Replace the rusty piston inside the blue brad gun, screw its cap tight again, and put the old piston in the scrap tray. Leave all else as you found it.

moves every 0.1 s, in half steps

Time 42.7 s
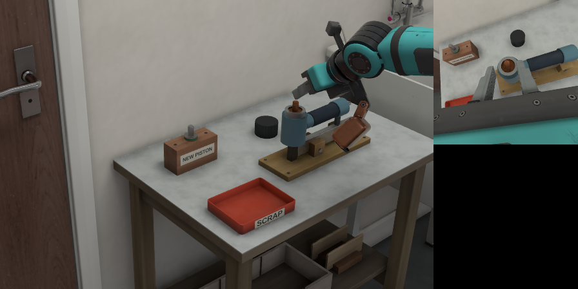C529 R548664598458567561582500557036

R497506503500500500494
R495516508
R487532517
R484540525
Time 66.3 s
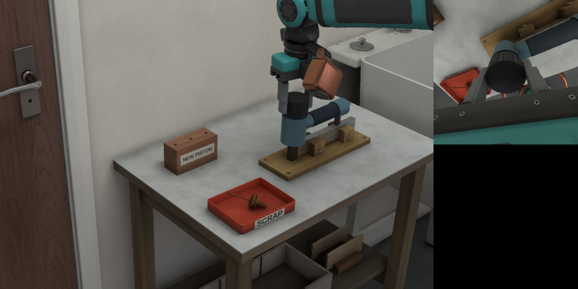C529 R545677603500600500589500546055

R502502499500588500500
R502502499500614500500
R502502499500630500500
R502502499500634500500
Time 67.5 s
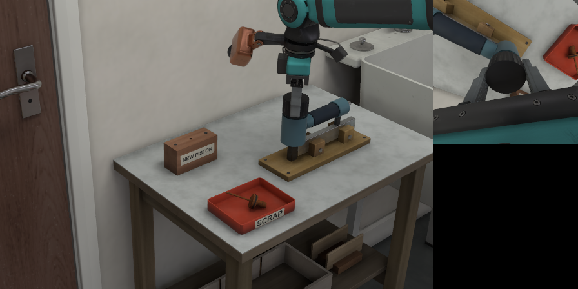C529 R545677603500600500477500403055

R502502499500634500500
R502502499500634500500
R502502499500636500500
R502502499500636500500
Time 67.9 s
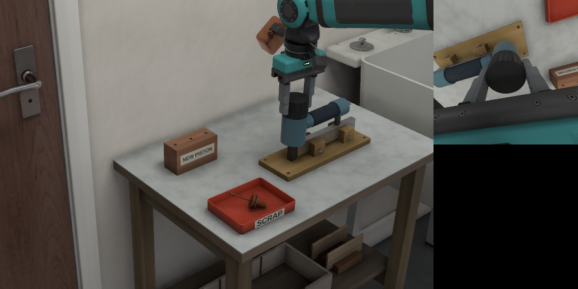C529 R545677603500600500413500451055

R502502499500636500500
R502502499500636500500
R502502499500636500500
R502502499500636500500
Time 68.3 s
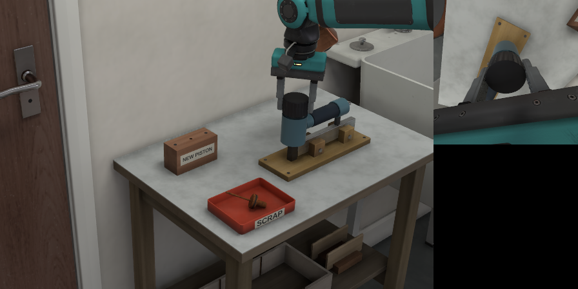C529 R545677603500600500405500532055

R502502499500634500500
R502502499498634501500
R502502499498636501500
R502502499500636500500
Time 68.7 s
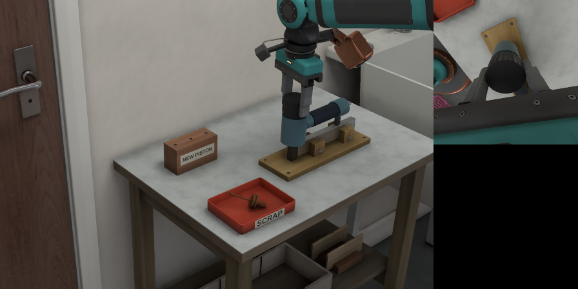C529 R545677603500600500459500591055

R502502499500636500500
R502502499500632500500
R502502499500614500500
R502502499500590500500
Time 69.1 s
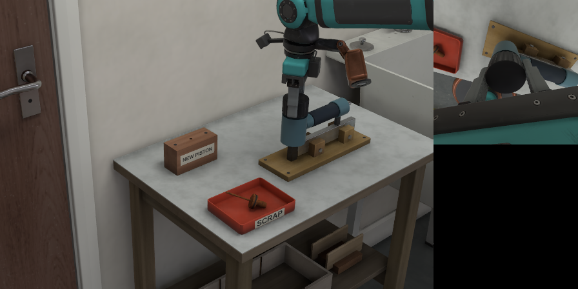C529 R545677603500600500536500593055

R502502499500556500500
hold
hold
hold
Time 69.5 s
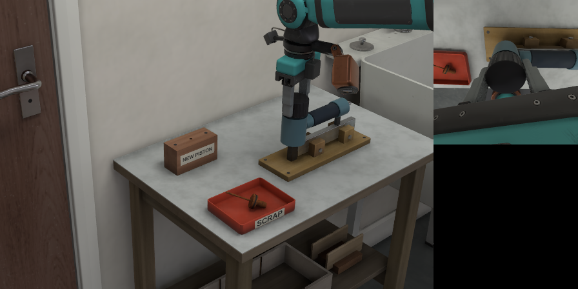C529 R545677603500600500558500582055

hold
R502502499500500500512
hold
hold
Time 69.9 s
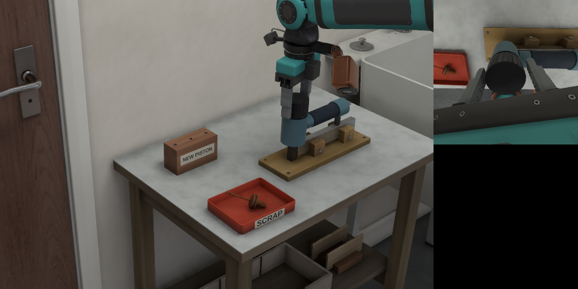C529 R545678603500600500558500582067

hold
R501498497501488502500
R501498497501464502500
R502498499500430500500
R502496499500400500500
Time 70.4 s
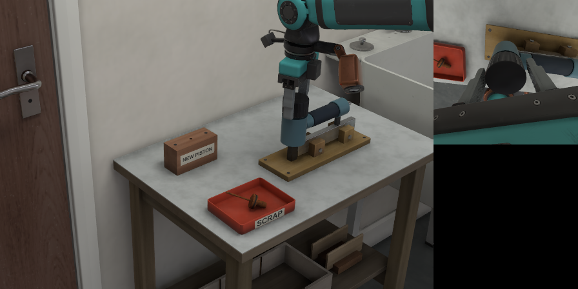C529 R545678603500600500541500591067

R502496499500380500500
R501496497500370500500
R501498497500368500500
R500498500502368499500
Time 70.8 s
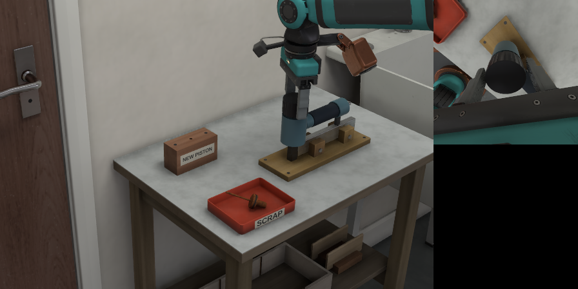C529 R545678603500600499466501594067

R502498499503368501500
R502496499501366502500
R501496497500366500500
R502498499500368500500
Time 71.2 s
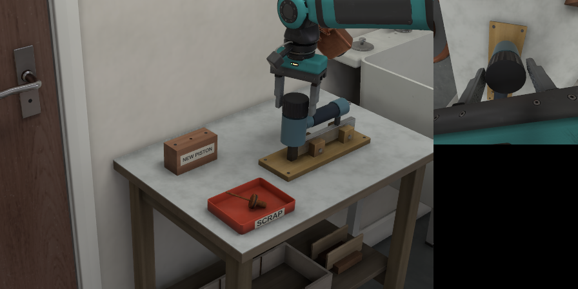C529 R545678603500600499408500539067

R501498497503368501500
R502498499501368502500
R501496497501368502500
R502498499500368500500
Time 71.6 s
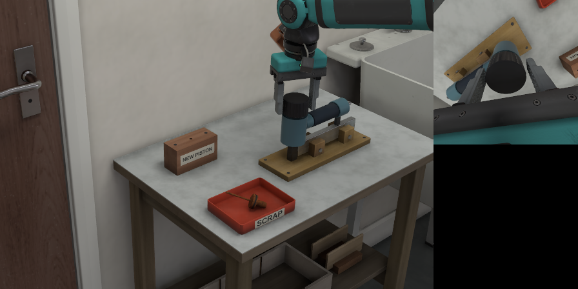C529 R545678603500600500409500460067

R502498499500368500500
R502496499501368502500
R502496499501368502500
R501496497501368502500
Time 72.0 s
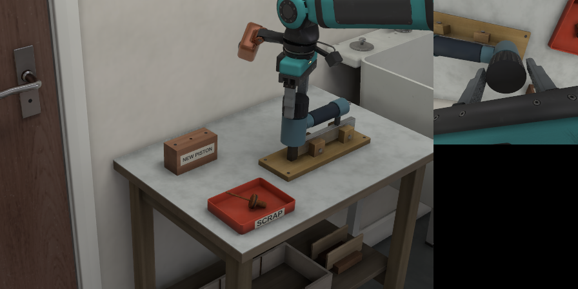C529 R545677603500600500467500406067

R501498497500368500500
R502498499500368500500
R502498499500368500500
R502496499500368500500
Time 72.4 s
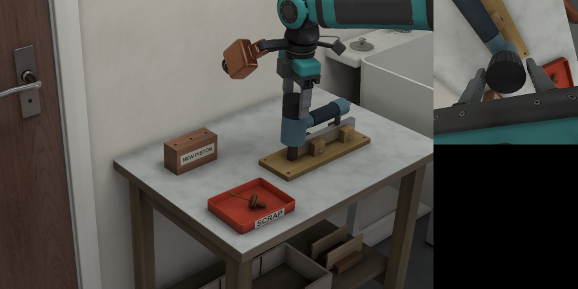C529 R545677603500600501537500407067

R502496499500368500500
R500496500499366498500
R500498500499378498500
R499498498499398498500
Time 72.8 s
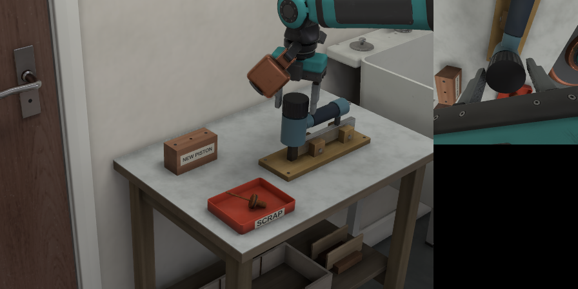C529 R545677603500600501596500472067

R501498497498430501500
R501498497498462501500
R502498499
hold
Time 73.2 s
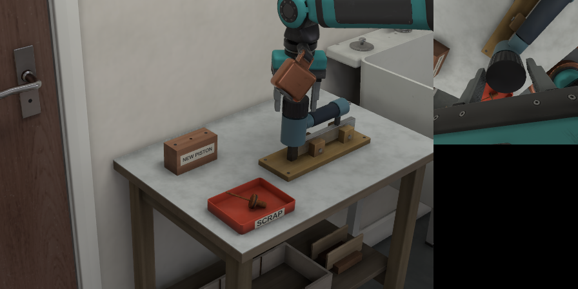C529 R545677603500600500600500504067

R502498499500500500460
R502498499500500500460
R502498499500500500460
R502498499500502500490
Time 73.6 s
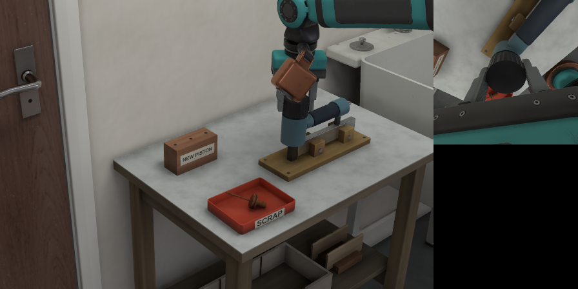C529 R545677603500600500600500504055

R502498499500514500490
R501498497500538500490
R501498497500570500500
R501498497500600500500
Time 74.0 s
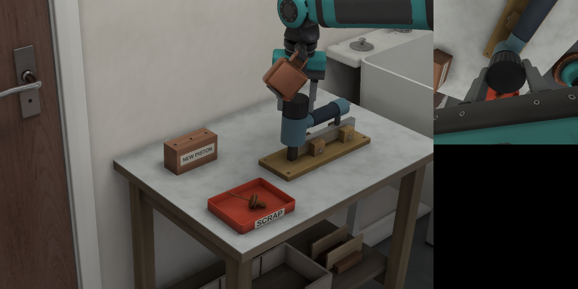C529 R545677603500600500599500484055

R501498497500620500500
R502498499500630500500
R502498499500632500500
R502498499500632500500
